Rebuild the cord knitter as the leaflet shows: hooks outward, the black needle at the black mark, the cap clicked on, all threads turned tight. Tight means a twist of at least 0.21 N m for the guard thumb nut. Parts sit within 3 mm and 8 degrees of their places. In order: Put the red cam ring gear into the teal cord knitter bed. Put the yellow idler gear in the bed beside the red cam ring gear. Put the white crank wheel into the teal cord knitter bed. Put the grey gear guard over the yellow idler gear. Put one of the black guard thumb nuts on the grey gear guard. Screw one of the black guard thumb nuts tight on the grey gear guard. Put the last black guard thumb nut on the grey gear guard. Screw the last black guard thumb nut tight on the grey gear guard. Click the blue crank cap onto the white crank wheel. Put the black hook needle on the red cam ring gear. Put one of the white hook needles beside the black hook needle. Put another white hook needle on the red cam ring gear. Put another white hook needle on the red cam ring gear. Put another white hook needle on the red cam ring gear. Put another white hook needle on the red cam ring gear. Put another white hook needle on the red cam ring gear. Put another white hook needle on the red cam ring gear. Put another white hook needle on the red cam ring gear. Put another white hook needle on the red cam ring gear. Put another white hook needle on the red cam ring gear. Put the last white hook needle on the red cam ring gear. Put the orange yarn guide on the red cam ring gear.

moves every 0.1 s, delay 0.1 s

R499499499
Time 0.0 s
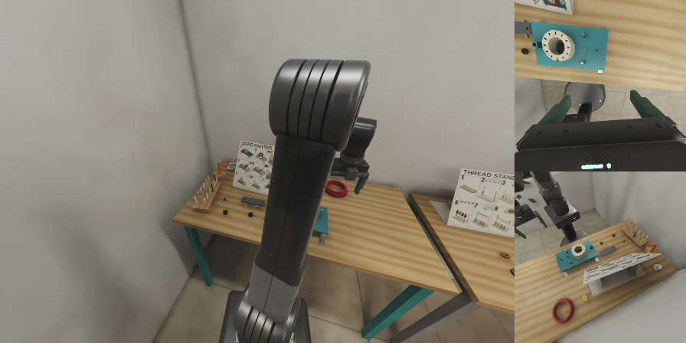C535 R575609372500600500600500490110e519515307

B501496499
B505487497
B510474495
B514461492
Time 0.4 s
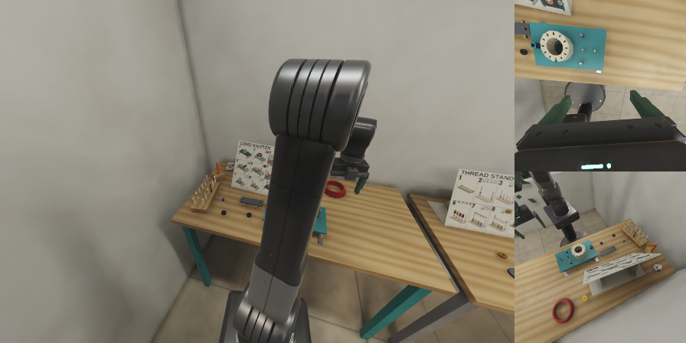C535 R575608372500600500600500490110e518515307

B517451490
B519444489
B521441488
R500500500 B521441488
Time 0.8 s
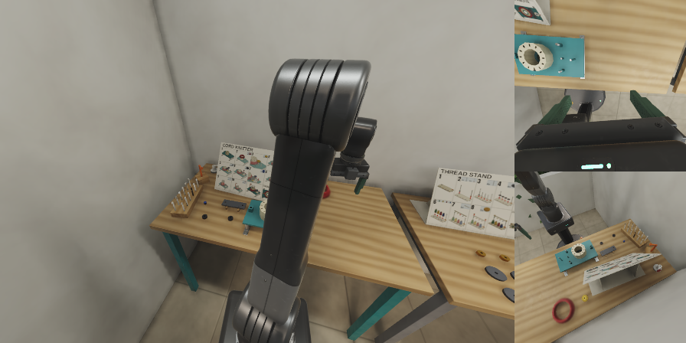C535 R575608372500600500600500490110e515515306

B520444488
B517451490
B514460492
B510471494
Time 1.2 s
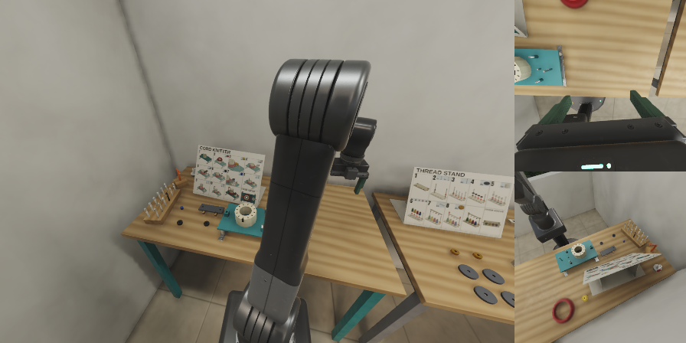C535 R575609372500600500600500490110e515515306

B506484497
hold
hold
hold
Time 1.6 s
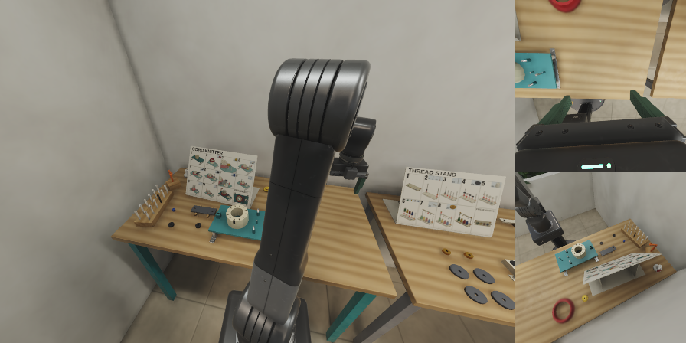C535 R574609372500600500600500490110e518515307

hold
hold
hold
hold
R497500510
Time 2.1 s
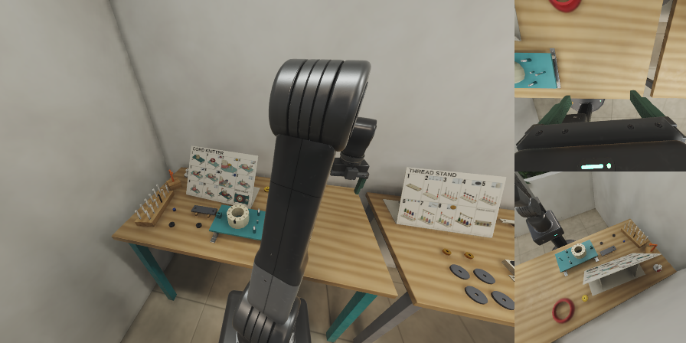C535 R575609372500600500600500490110e519515307

R494502523
R492511536500501500500
R491520544
R490526547500501500500
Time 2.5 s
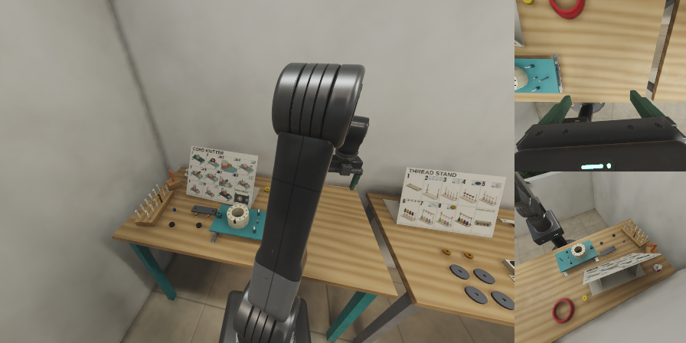C535 R573610381500600500599500490110e520517313

R489528547500502500500
R489529546501502500500
R490529546501502500500
R490529545
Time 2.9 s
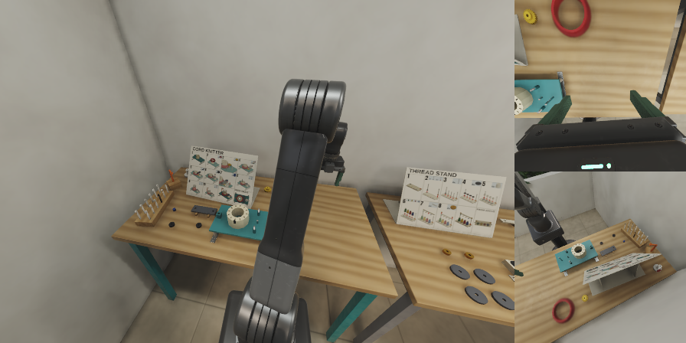C535 R569622401500600499599500488110e524524330

R490529545501502500500
R490529545
R490529546501502500500
R490529546
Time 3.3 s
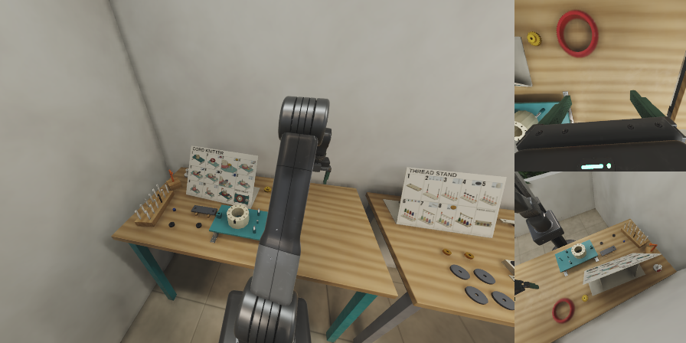C535 R565635420500600499599500485110e525535348

R490529545501502500500
R490530544
R490531544501501500500
R491533544501502500500
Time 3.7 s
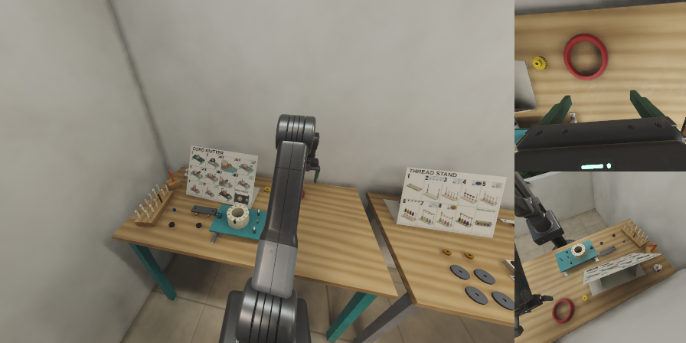C535 R561648440500600499598500483110e525550364

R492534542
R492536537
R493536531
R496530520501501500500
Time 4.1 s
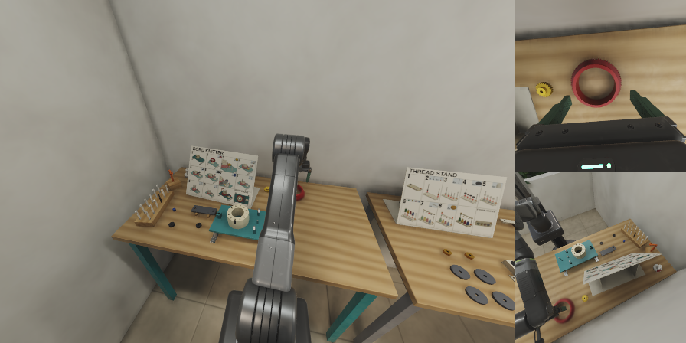C535 R557663458500600500598500481110e524571377

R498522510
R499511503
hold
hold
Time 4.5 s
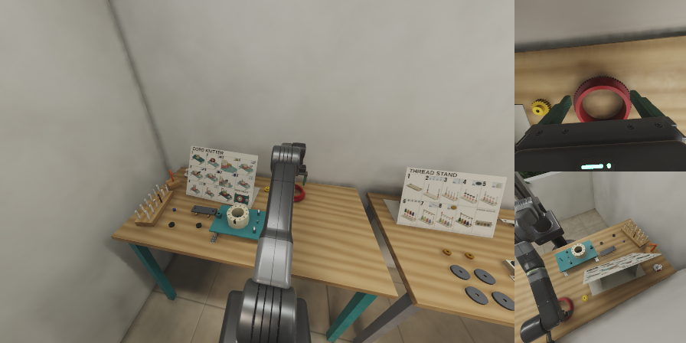C535 R556674464500600500598500480110e524582382

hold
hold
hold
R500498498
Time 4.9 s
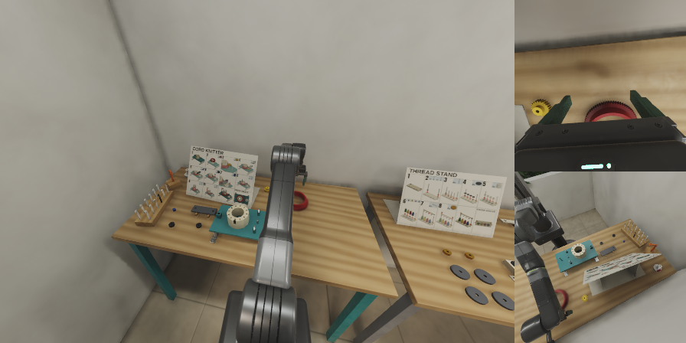C535 R556674464500600500598500480110e524582383

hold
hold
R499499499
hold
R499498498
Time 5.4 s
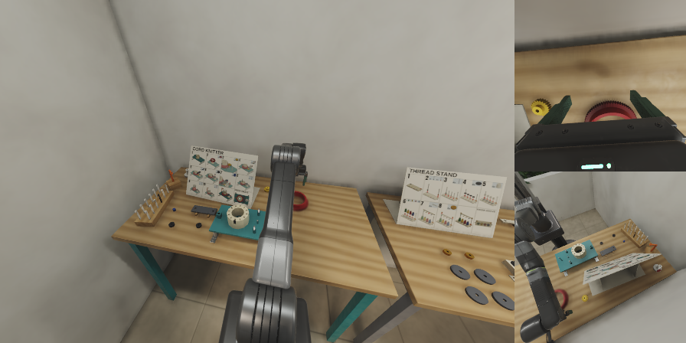C535 R556673463500600500598500480110e524581382

R500492494
R500485488
R501486476
R501492465
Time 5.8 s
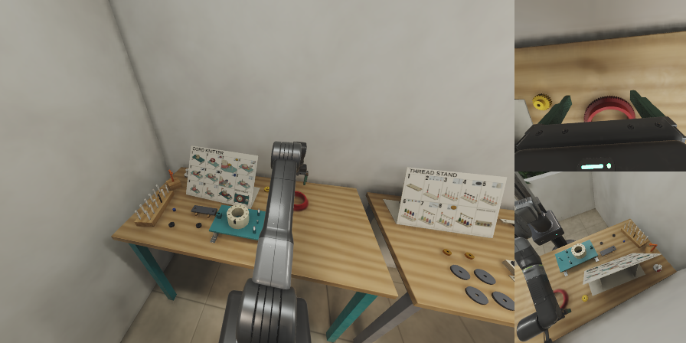C535 R556670460500600501598500480110e524577380

R501500462
R501506466
R500510477
R500511488
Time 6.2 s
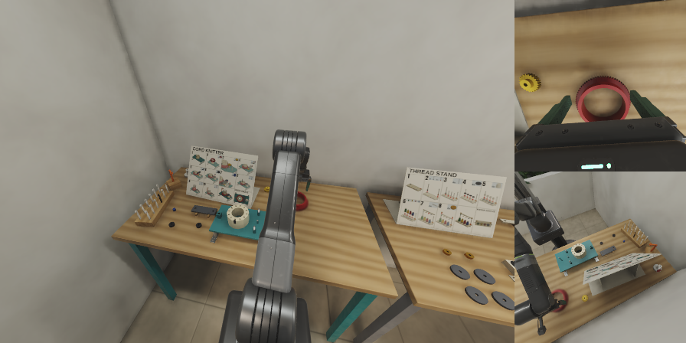C535 R557671446500600501598501480110e525564374

R500507496
hold
R500499499500500499500
hold
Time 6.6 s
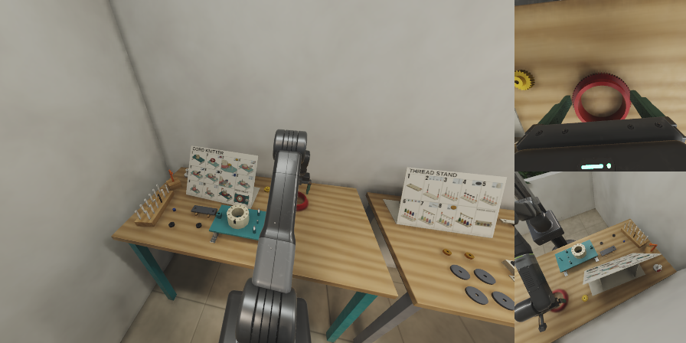C535 R557673444500600500598500480110e525563373

R499499499
R499500500
R499503504500497500500
R499507508500494501500
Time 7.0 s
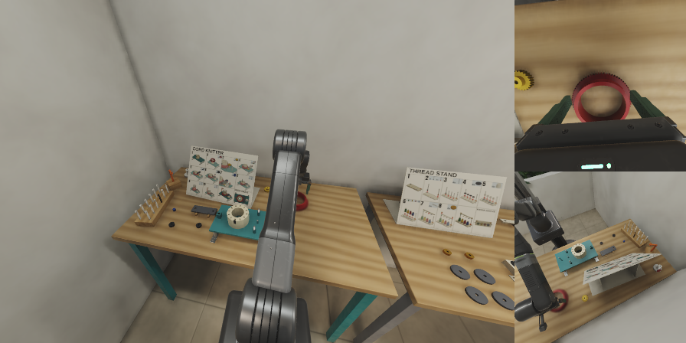C535 R557674444500600500598500480110e525563373

R499508506500495501500
R500507501
R500509499
R500513498
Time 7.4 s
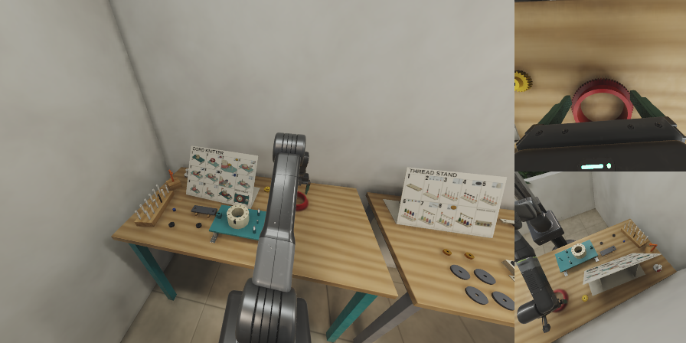C535 R557677446499600500599501486110e525567375

R499512496
R499507494
R499502494
R499501495
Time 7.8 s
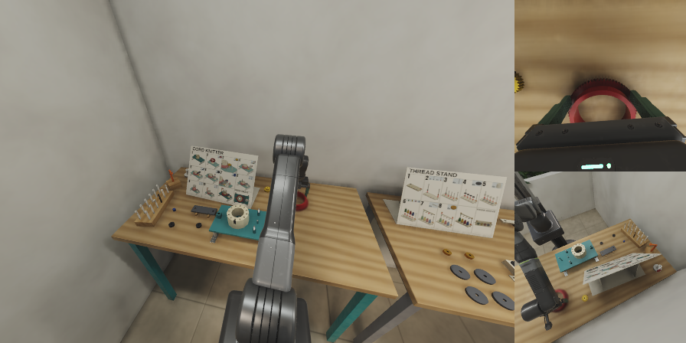C535 R556682445499600500599501486110e525569376

R499502497
R499503498
R499502499
hold
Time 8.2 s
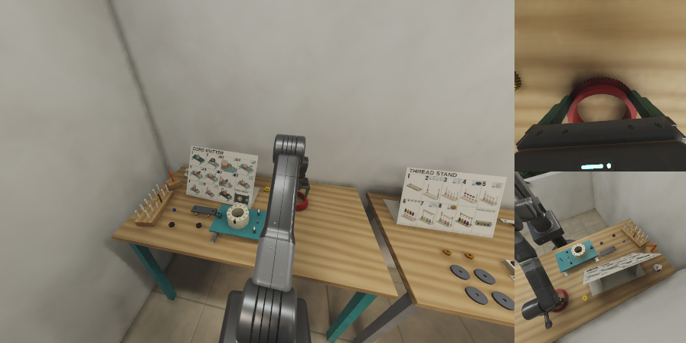C535 R556683444500600500599500486110e525568376

hold
R499500499500500500485
hold
hold
hold
